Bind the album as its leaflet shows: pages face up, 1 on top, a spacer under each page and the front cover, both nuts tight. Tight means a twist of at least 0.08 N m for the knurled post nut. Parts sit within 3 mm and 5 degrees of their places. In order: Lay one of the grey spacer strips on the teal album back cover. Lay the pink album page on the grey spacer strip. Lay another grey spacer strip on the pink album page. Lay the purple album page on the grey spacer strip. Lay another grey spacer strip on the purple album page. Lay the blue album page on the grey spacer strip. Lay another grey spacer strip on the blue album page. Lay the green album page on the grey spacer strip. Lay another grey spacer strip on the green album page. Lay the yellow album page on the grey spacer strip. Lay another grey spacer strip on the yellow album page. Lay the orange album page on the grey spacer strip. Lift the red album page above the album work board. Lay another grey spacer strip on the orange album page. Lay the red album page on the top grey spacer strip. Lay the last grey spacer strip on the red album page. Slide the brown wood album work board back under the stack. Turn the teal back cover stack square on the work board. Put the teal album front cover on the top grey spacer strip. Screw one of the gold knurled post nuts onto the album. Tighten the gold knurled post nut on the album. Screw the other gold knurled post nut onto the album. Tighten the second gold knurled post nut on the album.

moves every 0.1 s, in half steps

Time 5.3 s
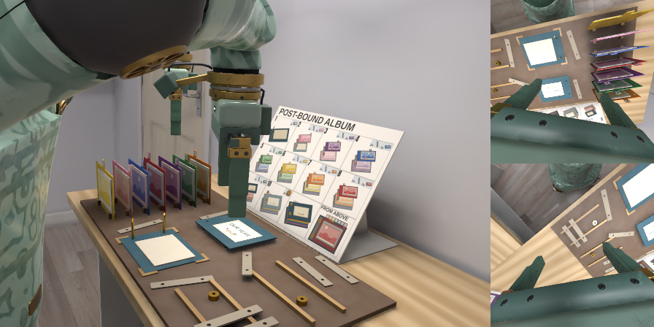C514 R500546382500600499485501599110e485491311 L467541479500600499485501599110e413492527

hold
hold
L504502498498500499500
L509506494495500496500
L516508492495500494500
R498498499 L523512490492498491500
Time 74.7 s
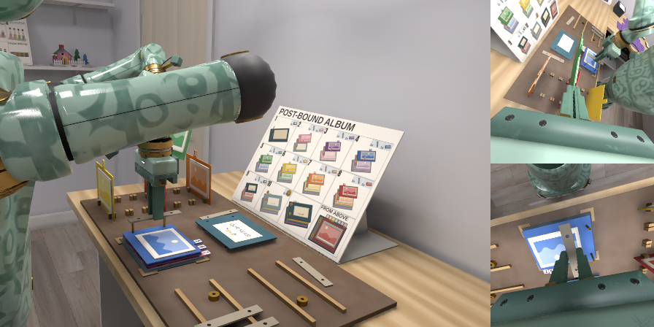C514 R461582452500600500447500585017e502509394 L451541531530566431428469438001e375534539

L476482485477486528500
L476490485477486528500
L475496484478484526500
L474498485478484526500
L475498486477484528500
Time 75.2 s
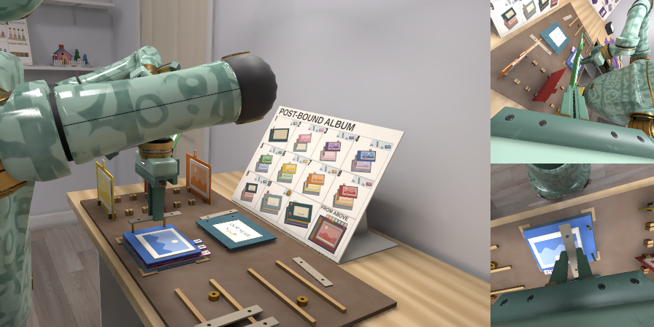C514 R461582451500600500447500585017e502510393 L444539527525557421451437439001e372536539

L476500485477484528500e485520496
L476500485478484526500
L475498486478484526500
L476498485477484528500
L478498486477486528500
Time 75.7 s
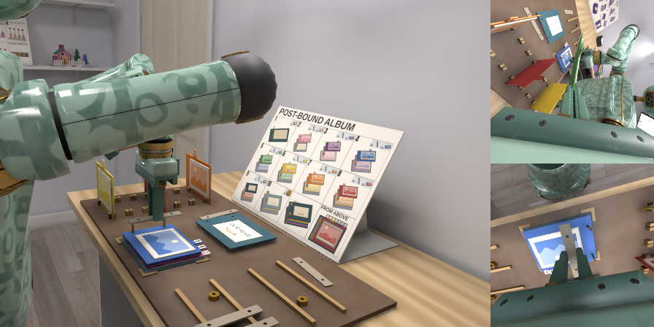C514 R461582451500600500447500585017e502510393 L438539523524545414479416450001e366540538

L478500486478486526500
L477502488478484526500
L476506485478484526500
L478508486477484528500
L478510486477484528500
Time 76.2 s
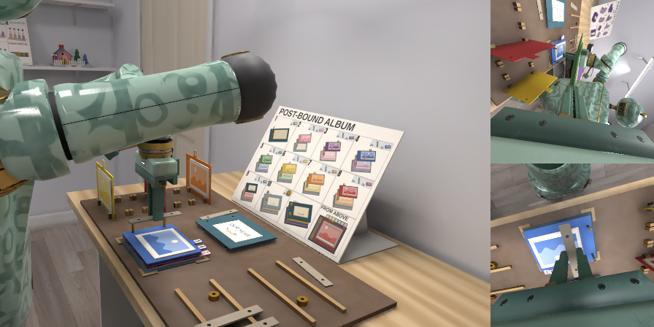C514 R461582451500600500447500585017e502510393 L433540520527535410505406465001e358544536

L477512488478484526500
L478516489480486527500
L481518488480486527500
L484514491484488518500
L491506496494494508500
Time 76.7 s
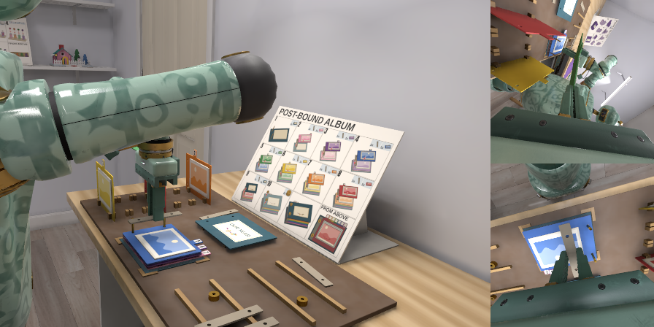C514 R461582451500600500447500585017e502510393 L428544517532525409531406485001e347543534

L497500498499500502500
hold
hold
R488502519
R478504536
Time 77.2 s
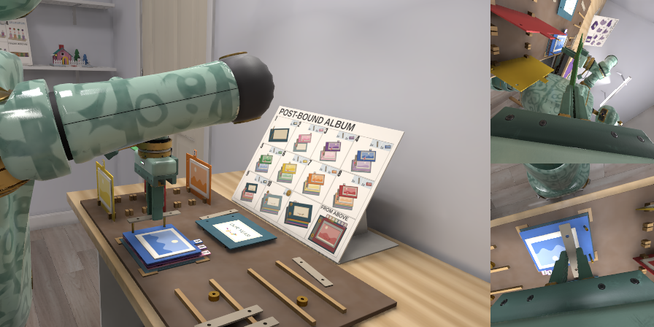C514 R460583454500600500447500585017e501510395 L427545517532525409531406486001e347543534

R475506544
R477506538
R486506522
R495508506
R500510500
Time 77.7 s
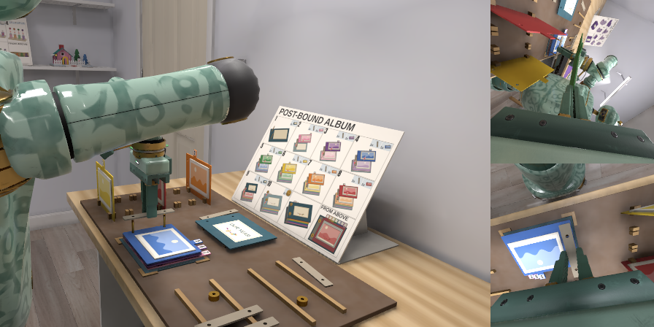C514 R456585460500600500447500585017e497512403 L427545517532524409531406486001e347543534

R501510498
hold
R498502499
R498500499501500498500
hold
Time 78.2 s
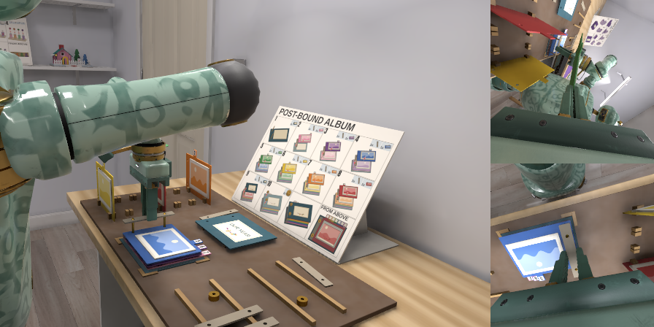C514 R456586460501600500447500585017e497513403 L427545517532524409531406486001e347543534

hold
R500516500e504520501
R500532500e503528502
R500532500
R500522500
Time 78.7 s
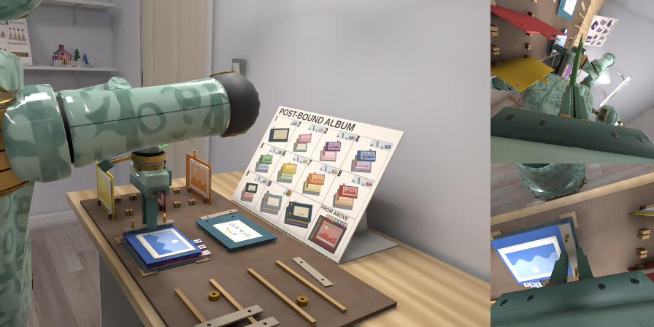C514 R456592460501600500447500585017e497516404 L427545517532524409531406486001e347543534

R500514500
R501504498500500500510
R501500498500500500504
R501496496
R501474496
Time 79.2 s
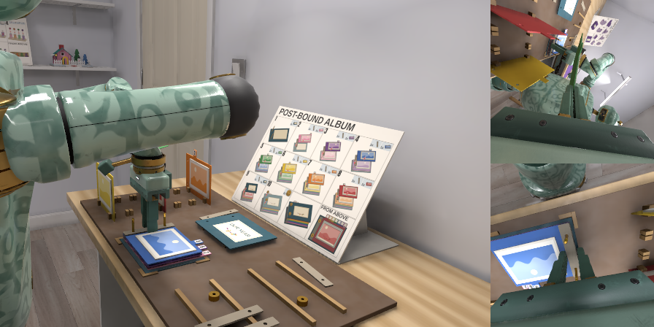C514 R456592460501600500447500585020e497517404 L428545517532524409531406486001e347543534

R500450497500502500500
R505438494499512504500
R511438488500524510540
R516448485500532510540
R518458483500534510540
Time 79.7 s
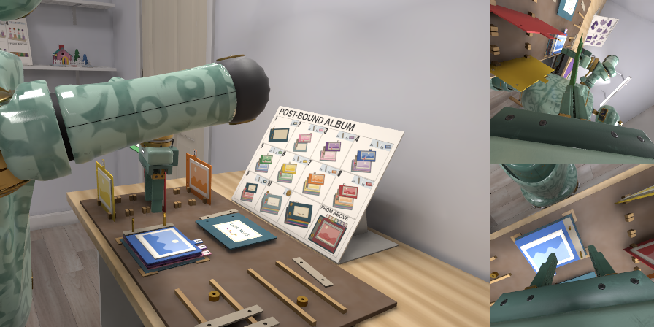C514 R459577458495600501464497593069e500511398 L428545517532524409531406486001e347543534

R516462485500534510540
R516462485500536513500
R518464483500536513500
R518464483500534513500 L502500497
R518462486499534512500 L512502481500502500500
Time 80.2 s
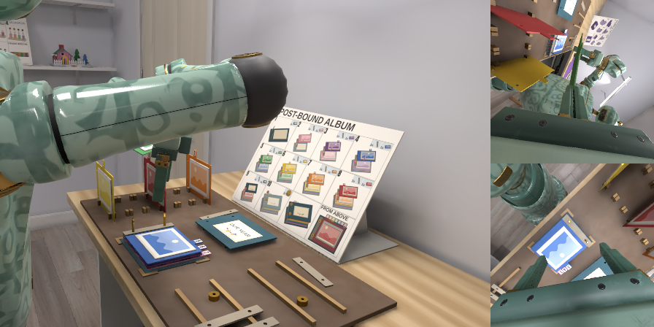C514 R463568454485599505494494600099e505510387 L428545517532524409531406486001e347543534

R518462486499534512500 L524506461500504500500
R518462486500536510500 L540512440500506500500
R516464485500536510500 L551514426500508500500
R518462486500534513500 L557516418498508499500e558554493
R518462486500534513500 L558516416498508499500
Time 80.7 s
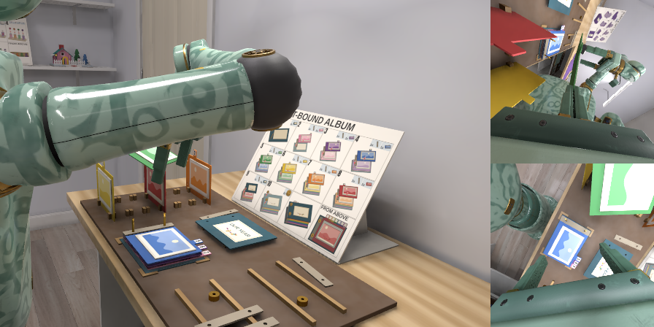C514 R469557450477597511530496595099e508509378 L440549498525524406530406484001e357553533

R519462484500534510500 L558516413498508499500
R516462485500534510500 L557514415500508500500
R515464486500532510500 L558516416500508500500
R516468489500528510500 L558518416498508499500
R510482493500518507500 L556516419498508499500
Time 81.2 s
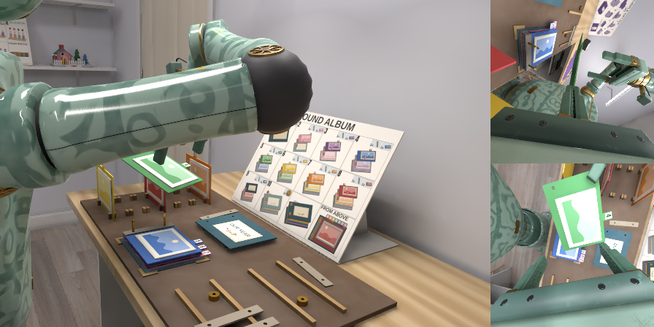C514 R473548447472594519557500582099e509508369 L456553476517524404529406482001e376564529

R502494497 L551514426500508500500
L540512440
L528508459500502500500
L513504480
L503502492
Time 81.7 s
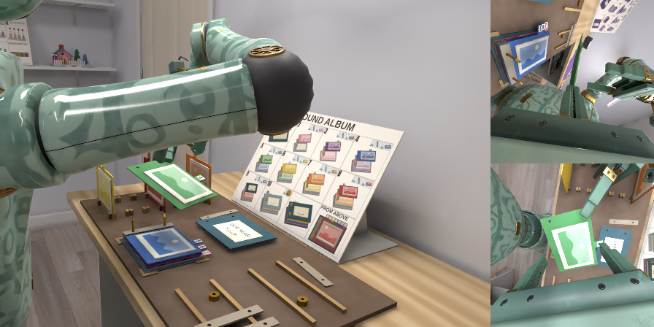C514 R474548447472594519558501582099e510508368 L464556464513524404528406481001e389567524

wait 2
L500498500
hold
R496510502500500500496
R490530507
R487546510500498500500
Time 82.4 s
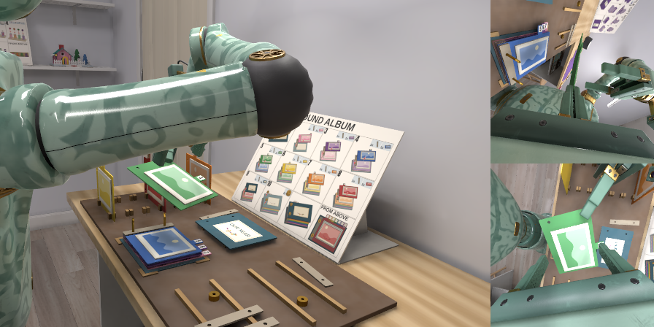C514 R473551448472594519557501582095e510510369 L464556464514524404528406481001e389567524

R486552512
R487544510
R490532507
R493518502
hold
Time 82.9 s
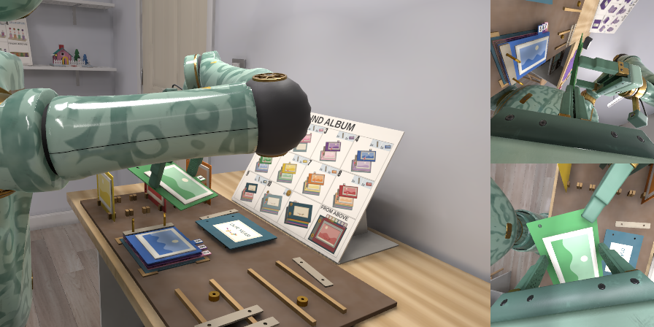C514 R470561450472594519557501582095e510515372 L464556464514524404528406481001e389567524

hold
R498500499
R498500499500500500460
R498500499500500500460
R498500499500500500460
R498500499500500500490
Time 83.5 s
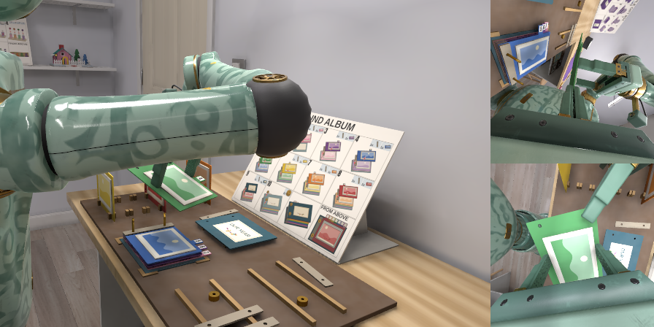C514 R470561450472594519557500582083e510515372 L464556464513524404528406480001e389567524

R498500499500500500490
R498500499500500500490
L500498500498500499521
hold
L498500499500500500500
hold
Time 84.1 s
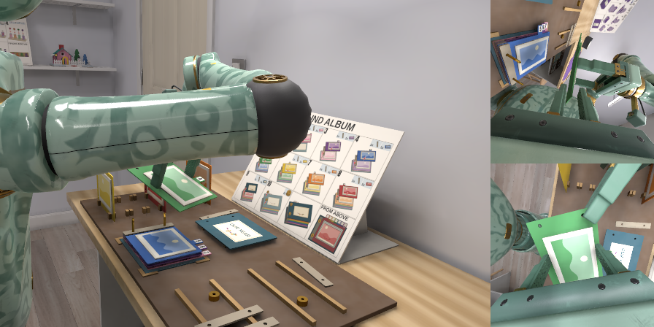C514 R470562450472594519557501582083e510516372 L464556464513524404528406481022e389567524

L496496512
L494490535
R498510499495506496500 L484484558500498500500
R496528492490516490500 L467482573500496500500
R492542487485524484500 L451482581501494498500
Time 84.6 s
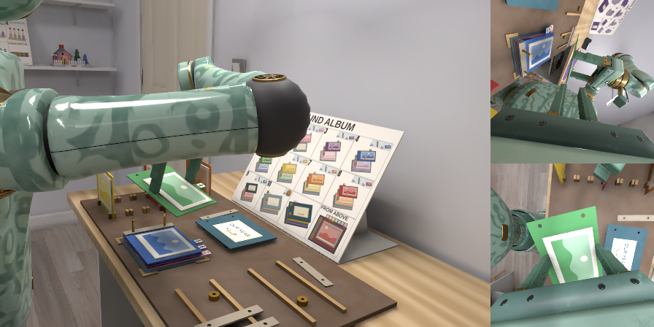C514 R469566449478596516563502577083e510515373 L459553478516524404528406481022e383563528

R492546484483526482500 L440480580500492500500e429478521
R493546482483528482500 L433482579500490500500
R493546482483528482500 L433484579500490500500
R493544482482528484500 L434482578500490500500
R494542485484526485500 L434482578500492500500
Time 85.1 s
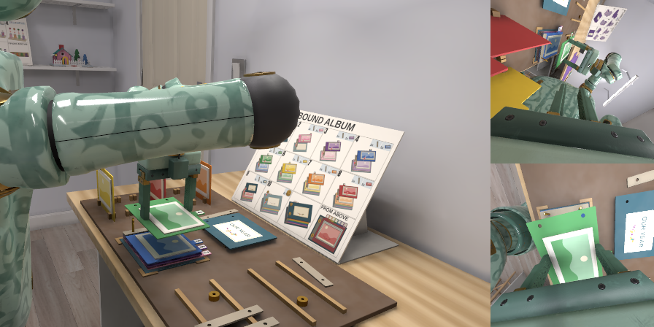C514 R468579445496600504581501558083e508515380 L442548500525524406530406484022e362555533

R494530488487518488500 L435484576500492500500
R498512493495508494500 L437484573500492500500
R500502497 L446486562500492500500
L460488547500494500500
L476494529
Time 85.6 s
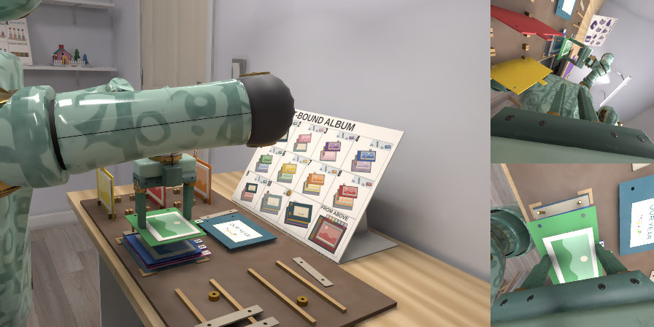C514 R467582443500600500585500553083e507515384 L428544516532524408531406486022e347544534

L489498512
hold
hold
R494500508
R487504518498500499500
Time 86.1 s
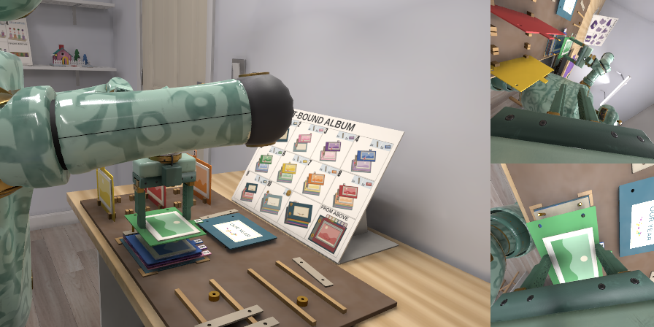C514 R467582444500600500585500553083e507515384 L428544517532524408531406486022e347543534

R487504520
R490504517498498499500
R494506508
R496510502
R500510500
